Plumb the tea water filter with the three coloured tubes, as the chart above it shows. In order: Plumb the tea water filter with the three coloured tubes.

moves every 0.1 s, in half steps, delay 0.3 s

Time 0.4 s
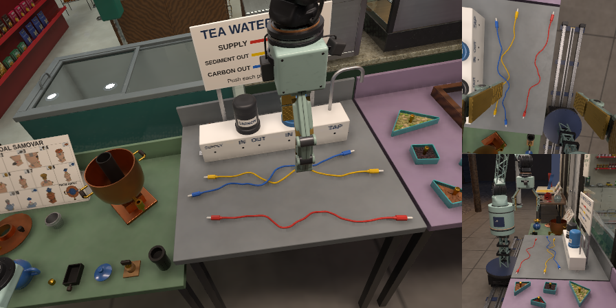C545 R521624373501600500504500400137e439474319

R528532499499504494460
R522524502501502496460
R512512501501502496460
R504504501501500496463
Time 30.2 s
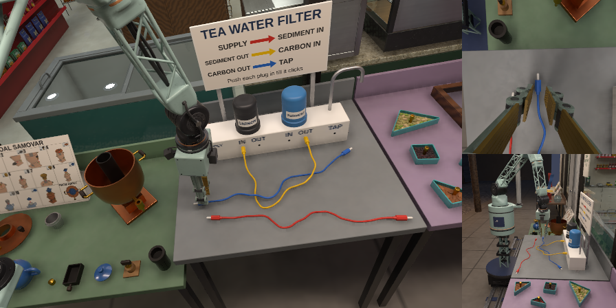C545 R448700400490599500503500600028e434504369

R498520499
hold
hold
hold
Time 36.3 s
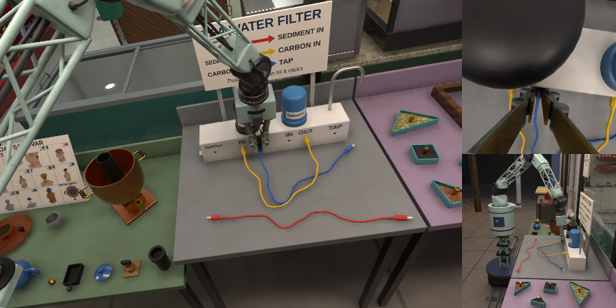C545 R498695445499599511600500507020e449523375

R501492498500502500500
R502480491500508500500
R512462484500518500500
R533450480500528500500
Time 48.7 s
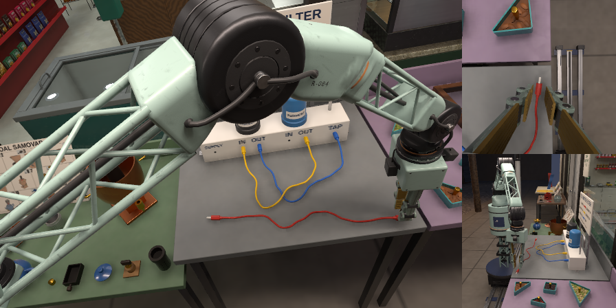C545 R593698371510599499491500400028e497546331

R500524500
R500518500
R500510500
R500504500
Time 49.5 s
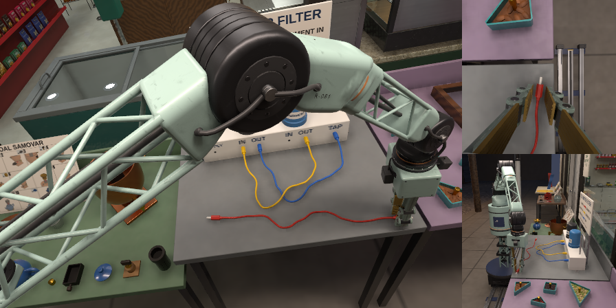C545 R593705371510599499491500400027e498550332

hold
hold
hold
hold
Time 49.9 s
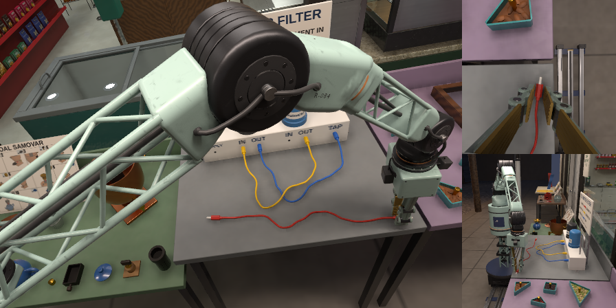C545 R593705371510599499491500400014e498550332

R500498500
R500486503500494500500
R499470507500486500500
R492444519500474500500
R486430535500464500500
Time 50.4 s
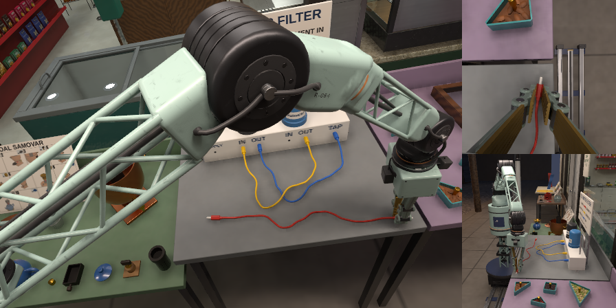C545 R593704371511599499493500400013e498549332

R476434557499460502500
R467456575499460502500
R459478588499462502500
R457486588500462503500
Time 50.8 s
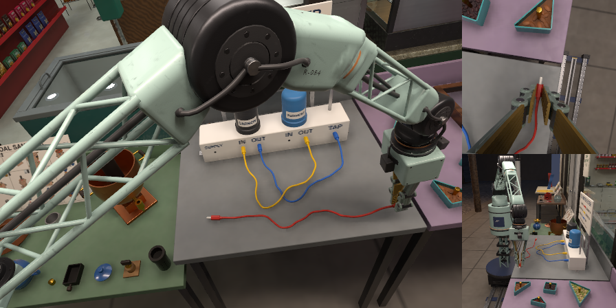C545 R590691378511599502517500401013e493540334

R454490588502460501500
R451492586502460501500
R445490584502460501500
R441492578502460501500
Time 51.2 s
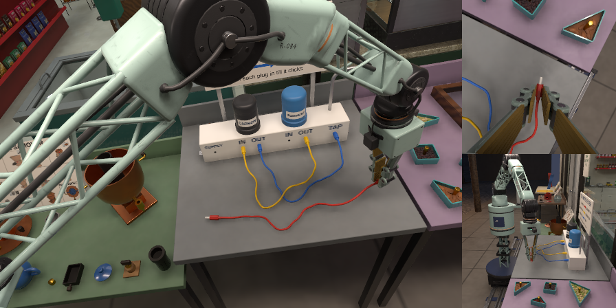C545 R581687397510599504544499410013e487539343

R435494571502460501500
R427494567502460501500
R420496560500462503500
R417496552500462503500
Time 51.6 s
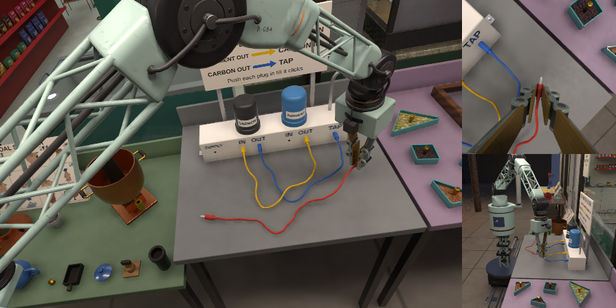C545 R568686413509599506569499428013e480536352

R413498543502460504500
R409498538502460504500
R408500537500460503500
R410502537500460503500
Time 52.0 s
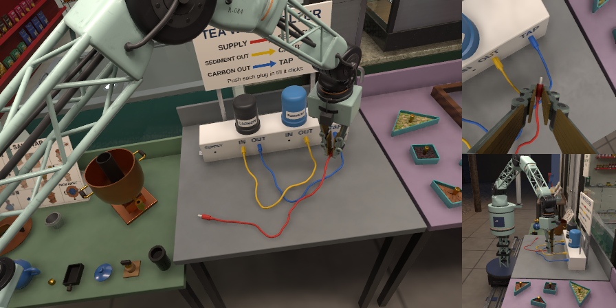C545 R551685425507599509587498451013e472530358

R420512537499460504500
R438528538499460504500
R460538535499462504500
R479540527500464503500
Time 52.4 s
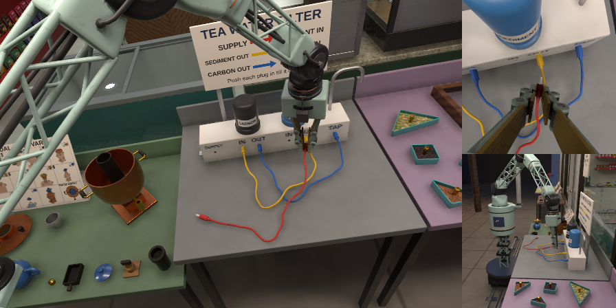C545 R532686433504599510598498479013e463525363

R491530518502472501500
R496518512503484500500
R498506506503494500500
R499504502
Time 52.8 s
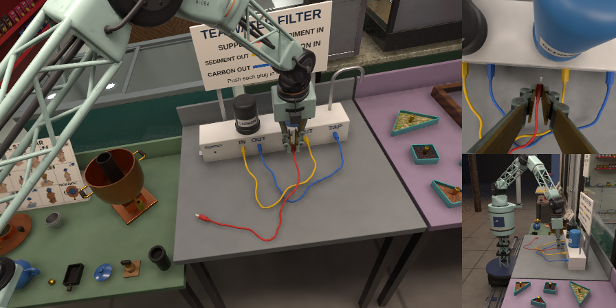C545 R526694439500600509600500504013e463531369

hold
hold
R500500510
R500500520
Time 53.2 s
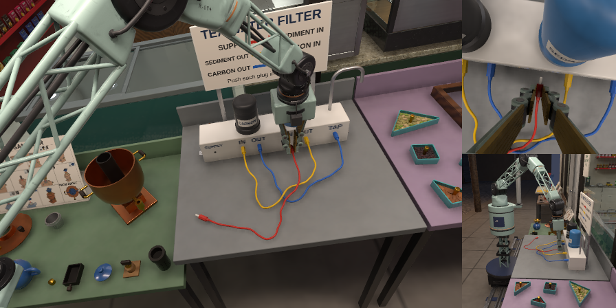C545 R526695439499599511600500507013e463532369

R499500524
R498500522
R498498522
R498500522
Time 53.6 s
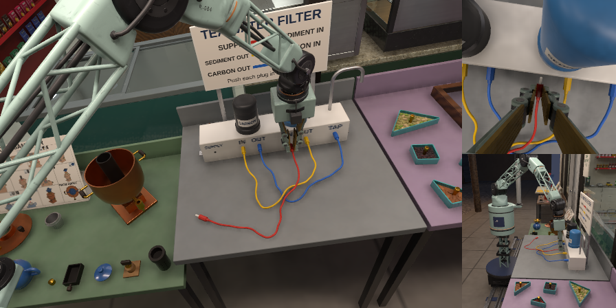C545 R525695442499599510600500507013e463533370

R500502523
R501502521
R500502520
R500502513
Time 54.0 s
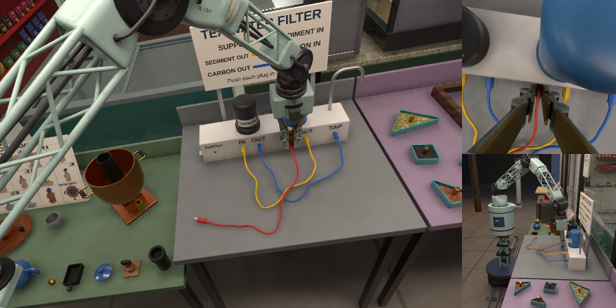C545 R525694446499600509600500507013e462536373

R500502503
R501502496
R501500496
hold
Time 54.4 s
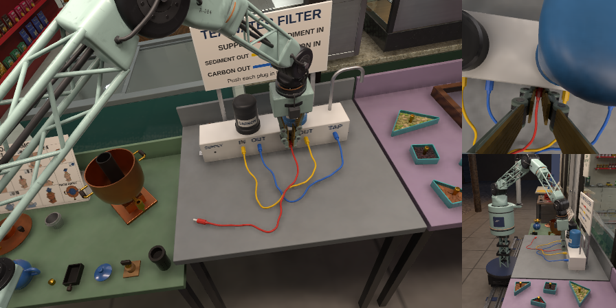C545 R525694447499599510600500507013e462536373

R500500497
hold
R500500497500500500514
hold
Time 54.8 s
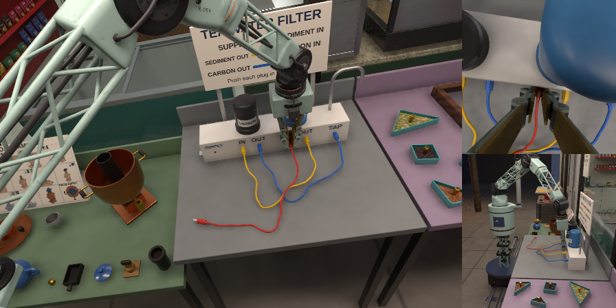C545 R525694447499599511600500507013e462535373

hold
hold
hold
hold
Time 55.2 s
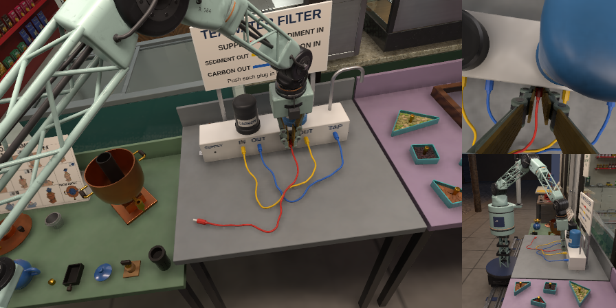C545 R525694447499599511600500507020e462535372

R501498498500498500500
R499488494500494500500
R498472486500488500500
R487456472500482500500
R472448455500476500500
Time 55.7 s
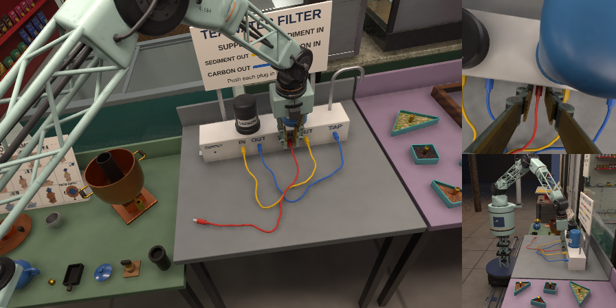C545 R525694446499599511600500509028e462535372

R446464443499472502500
R428488439499470502500
R418502439496470502500
R415502436496470502500
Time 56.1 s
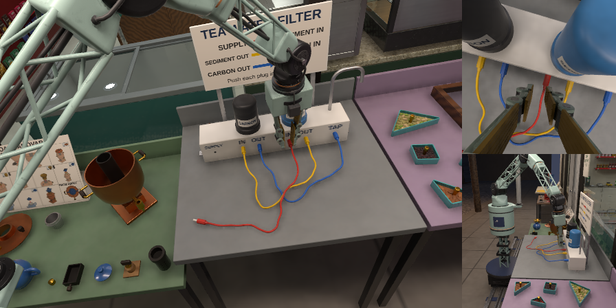C545 R519685437498599511597499525028e458522366

R416500435498470503500
R418502436498470503500
R417502438496472505500
R417504438495472503500
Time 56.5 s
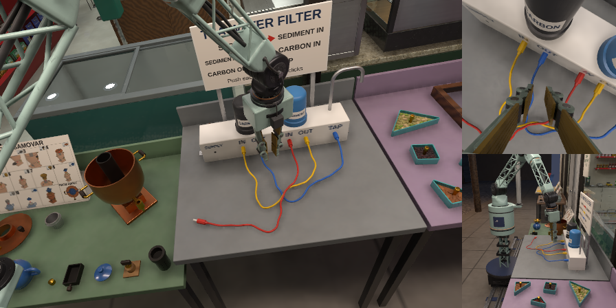C545 R502685424497599511589498546028e452510361

R417502438495470503500
R415502436496470505500
R417502438496470505500
R417504438498470503500
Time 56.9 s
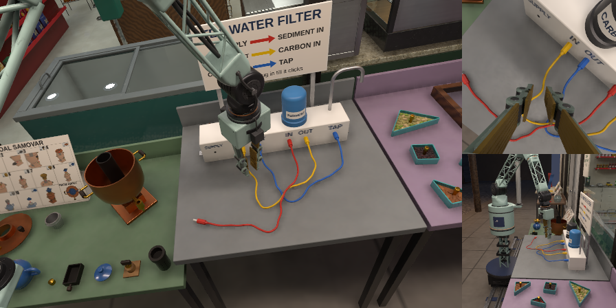C545 R484685410495599509577498564028e445501357

R417510438498470503500
R420518437498472503500
R424530441496472505500
R428538446496470505500
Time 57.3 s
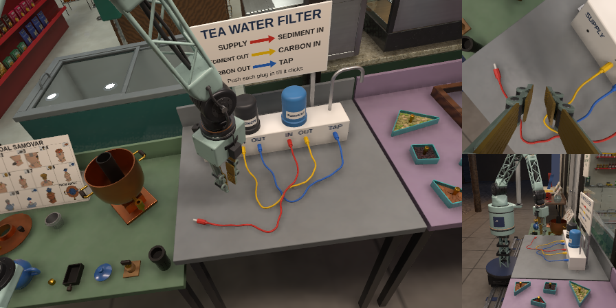C545 R466686397494599508561498579028e440494355

R440542456496470502500
R451538465498472503500
R467528477498480503500
R483518486499488502500
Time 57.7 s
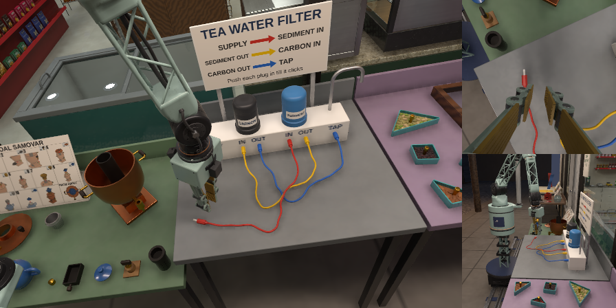C545 R452694385492600505543499590028e438496357

R491508493499494502500
hold
hold
hold
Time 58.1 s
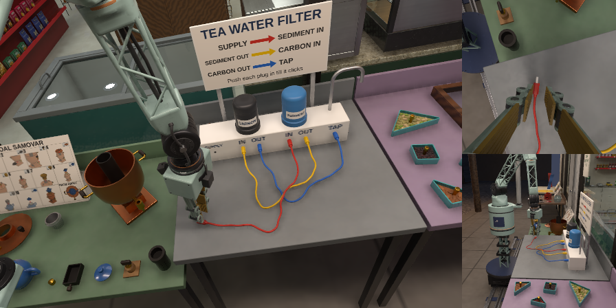C545 R447698382491600504533499595028e439498360

R501508496
R503516492500498500500
R502526494500496500500
R502532497
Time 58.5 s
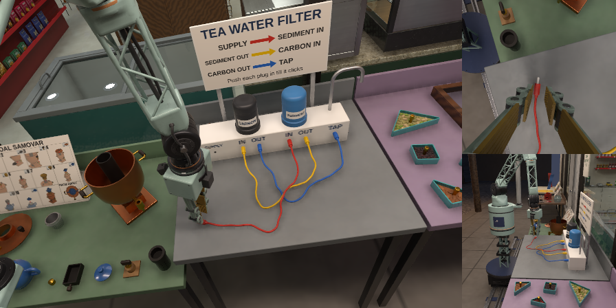C545 R447698381490599504533500595028e440499360

R501528498
R501520498
hold
hold
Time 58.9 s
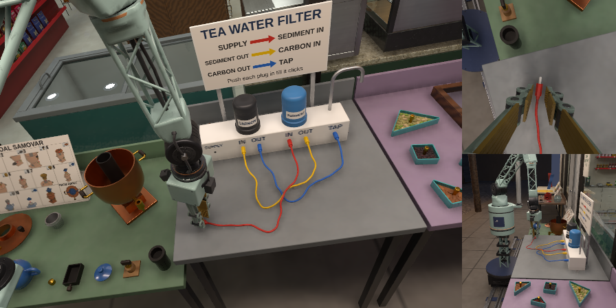C545 R448704380490599503531500595028e443504363

R500500500
hold
R500500500500500500472
R500500500
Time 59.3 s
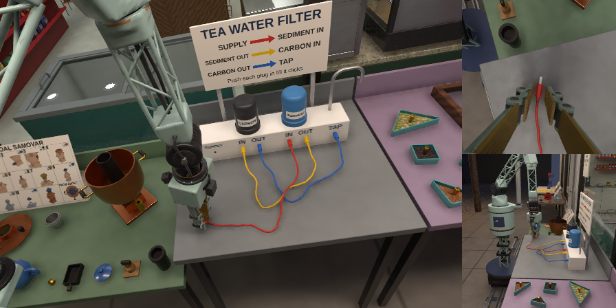C545 R448705380490599503531500595028e443505363

hold
hold
hold
hold
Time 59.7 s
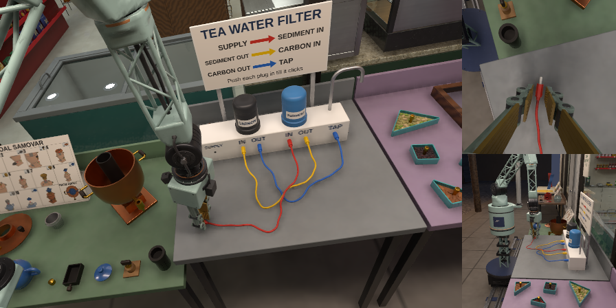C545 R448705380490599503531500595016e443505363

R500498500
R500486503500508500500
R501470508500520500500
R503458522500528500500
